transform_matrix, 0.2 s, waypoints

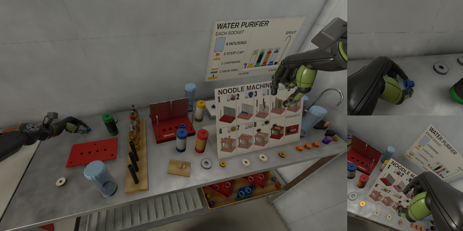R 421 -257 1178, 0 0 -100, 98 18 0, 18, tips 15 24 124, 15 71 125, 7 43 74, -10 40 66, -21 39 59. L 581 458 840, 25 -58 -77, -92 -39 0, 9, tips 15 -30 124, 15 -64 125, 7 -43 66, -10 -40 58, -21 -41 53. Base. Head 2 44. Camera 105 4 1403, 72 3 -69, 4 -100 0
right matrix: -0.178 0.984 0.000 0.421 0.984 0.178 0.002 -0.257 0.002 0.000 -1.000 1.178; gripper: 0.018; thumb: 0.015 0.024 0.124; index: 0.015 0.071 0.125; middle: 0.007 0.043 0.074; ring: -0.010 0.040 0.066; little: -0.021 0.039 0.059
left matrix: 0.304 -0.919 0.252 0.581 -0.712 -0.395 -0.581 0.458 0.633 -0.003 -0.774 0.840; gripper: 0.009; thumb: 0.015 -0.030 0.124; index: 0.015 -0.064 0.125; middle: 0.007 -0.043 0.066; ring: -0.010 -0.040 0.058; little: -0.021 -0.041 0.053
base: 0.000 0.000 0.000
head: 0.035 0.760

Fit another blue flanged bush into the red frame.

right ring: -0.010 0.040 0.065
left gripper: 0.000; thumb: 0.016 -0.043 0.121; index: 0.017 -0.051 0.121; middle: 0.007 -0.044 0.063; ring: -0.010 -0.041 0.057; little: -0.021 -0.041 0.051
head: 0.037 0.760
